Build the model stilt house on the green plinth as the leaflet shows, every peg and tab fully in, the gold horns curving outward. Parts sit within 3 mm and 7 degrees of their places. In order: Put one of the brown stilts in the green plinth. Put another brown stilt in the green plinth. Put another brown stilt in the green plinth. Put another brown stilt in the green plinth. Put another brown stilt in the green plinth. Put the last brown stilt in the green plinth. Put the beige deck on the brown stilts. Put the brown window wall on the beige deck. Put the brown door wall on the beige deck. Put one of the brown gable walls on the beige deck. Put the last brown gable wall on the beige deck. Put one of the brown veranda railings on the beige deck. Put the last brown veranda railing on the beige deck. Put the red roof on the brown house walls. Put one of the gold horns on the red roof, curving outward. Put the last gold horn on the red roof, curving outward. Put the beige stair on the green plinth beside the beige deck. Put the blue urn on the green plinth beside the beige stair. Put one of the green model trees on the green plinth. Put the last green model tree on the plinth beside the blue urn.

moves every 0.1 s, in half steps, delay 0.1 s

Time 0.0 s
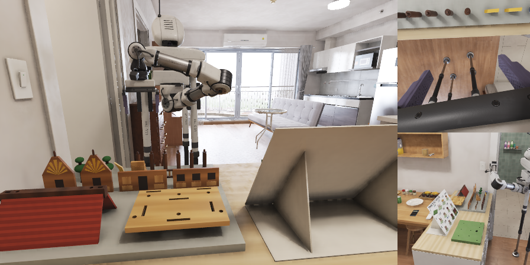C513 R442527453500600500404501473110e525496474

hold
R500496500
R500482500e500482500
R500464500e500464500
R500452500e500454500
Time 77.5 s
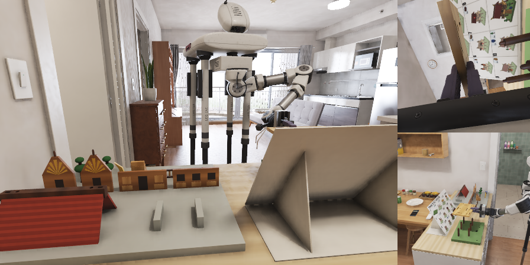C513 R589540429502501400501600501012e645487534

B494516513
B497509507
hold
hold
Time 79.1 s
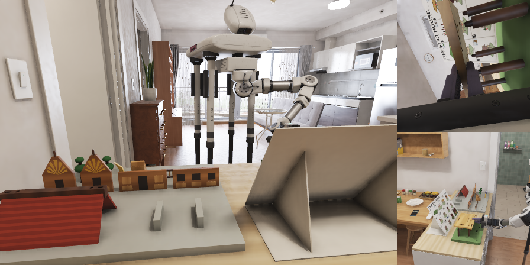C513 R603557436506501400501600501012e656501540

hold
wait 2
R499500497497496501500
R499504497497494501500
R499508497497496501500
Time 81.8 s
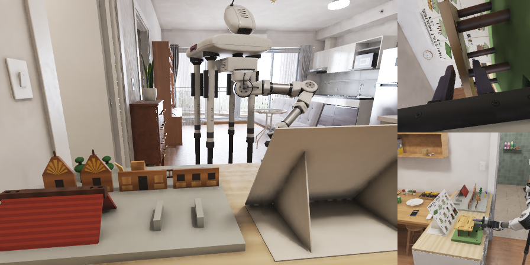C513 R603562438509500400500600500030e655508539

R498500541e503516551
R499496529
R499486516
R498466506
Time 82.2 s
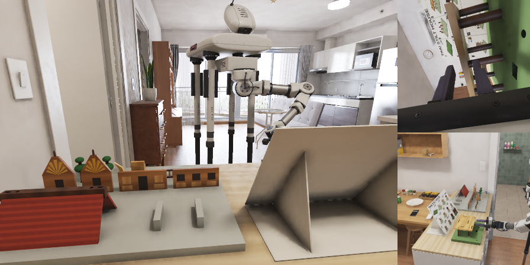C513 R602561446509500400500600500030e656510549

R499446497
R492436491502500501500
R480442483504500501500e498452479
R454462467508500500500e497474442
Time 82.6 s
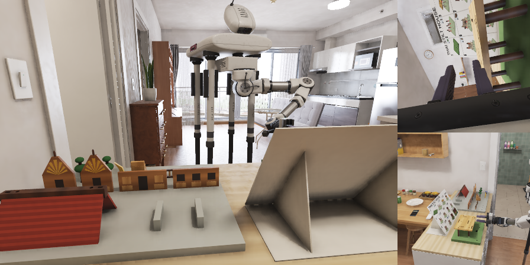C513 R601550445509501400499600501030e656502551

R428482450512500502500e489500402
R409496442514500502500
R399506441516500501496e470526367
R393508439520500502500e456524365
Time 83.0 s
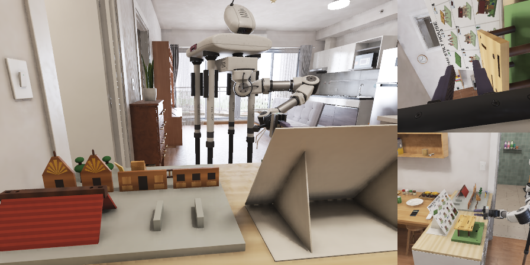C513 R585547434509510401499599510030e654501533

R391508439522500503500e445516368
R391510441527500502506e436508375
R392512443533500502500
R390514444541500504500e418496393
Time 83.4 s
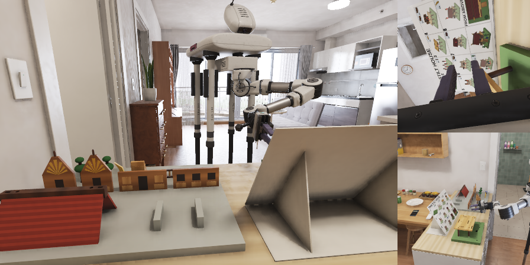C513 R563549422509528404498596527026e643505505

R386516448549500505500e410486399
R385516451557500505500e405484407
R386516456563500507500
R388516463567500508500
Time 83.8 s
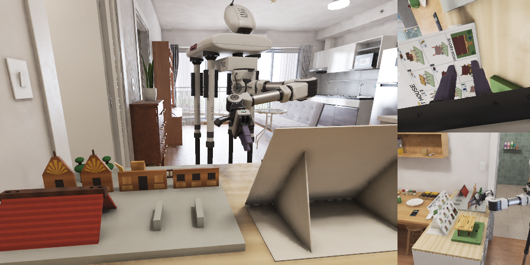C513 R539552410508561421495580560026e623503483

R390516470569502507500
R393512473569502507500
R397510474568500509500e363500449
R409512478563500507500e363500461
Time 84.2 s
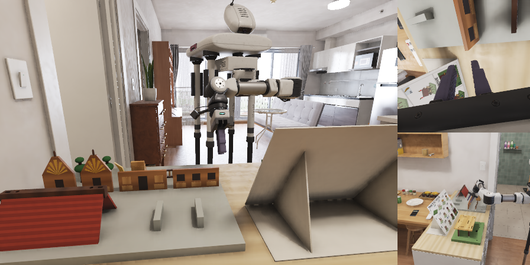C513 R516555404504591460493541591026e598503468

R420510481555500507500
R436518484542500505500
R457534489528498505500
R477540493516498503500
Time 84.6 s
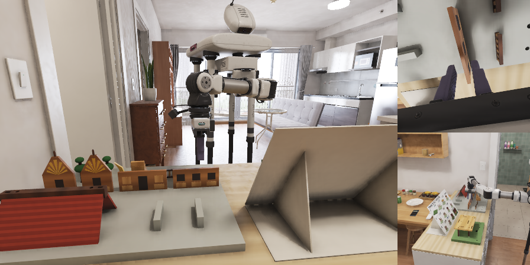C513 R499558400501600496492504600026e569504463

R493524496
hold
hold
R503500499
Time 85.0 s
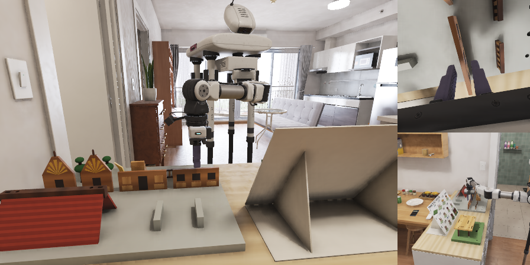C513 R497562400500600501491499600026e562507463

hold
hold
R501500498
hold
hold
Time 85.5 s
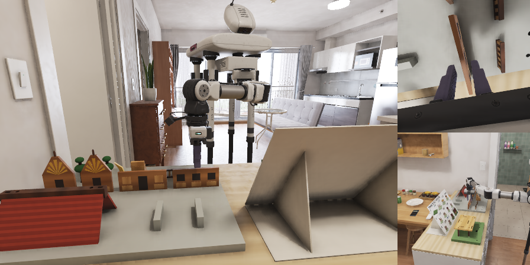C513 R498563399500600500491500600026e563507463

hold
R498518499501502498500
R496538499501502496500
R496552501
R497552501
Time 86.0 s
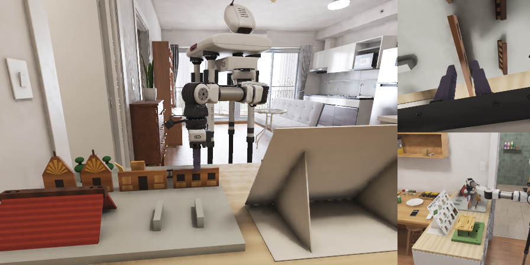C513 R497566399501600501492499600026e561509463

R500542500e499514502
R500528500
R501512498
hold
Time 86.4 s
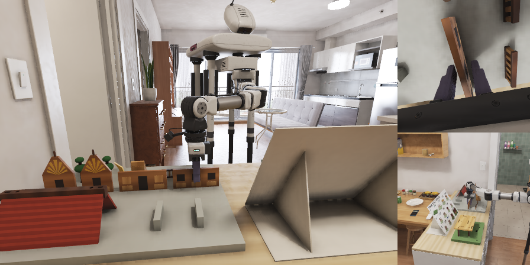C513 R497575399501600501492499600026e560512463

hold
R500498500500500500474
hold
hold
hold
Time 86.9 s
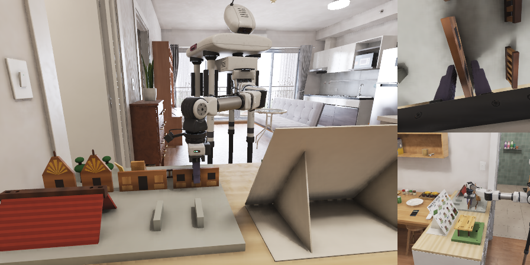C513 R497575399501600501492499600026e560512463

hold
hold
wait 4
R499500502
hold
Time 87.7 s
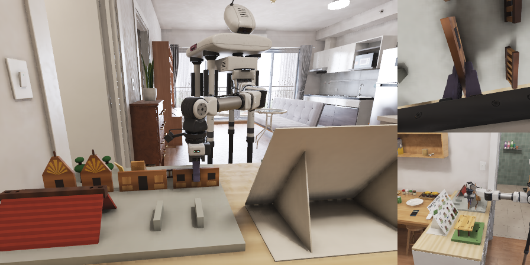C513 R497575399501600501492499600008e560512463

hold
R500484500
R500464500
R502442501
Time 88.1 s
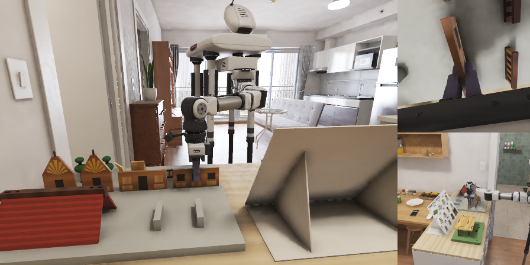C513 R497573399501600501492499600008e560511463

R510428503
R530412503
R555408505
R584424505
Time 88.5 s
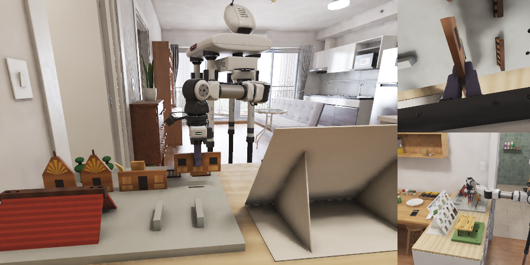C513 R501557400501600500492500600008e567504463

R606450510500500500500e602470509
R618474510e608478515
R622488511
R623496509
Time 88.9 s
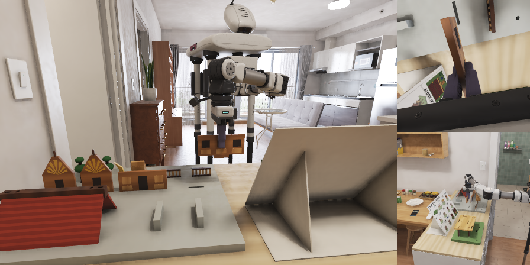C513 R524548402501600500492500600008e590500466

R623496509e596500534
R624496512
R622494511
R623496509
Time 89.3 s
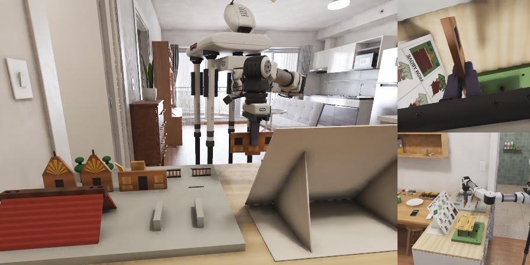C513 R550547404501600500492500600008e609501473

R623496509e572498546
R622496511e569496549
R622494511500498500500e561496546
R623492509e555496546
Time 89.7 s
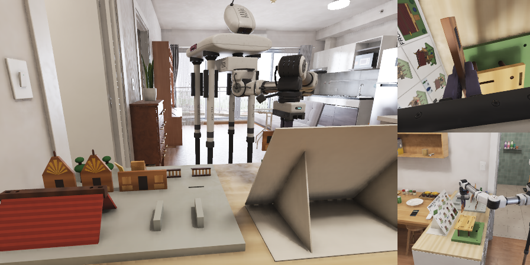C513 R573546405501600500492500600008e620501481

R622496511e551498545
R618496510e542500540
R608498509e535498536
R582514507e528508525
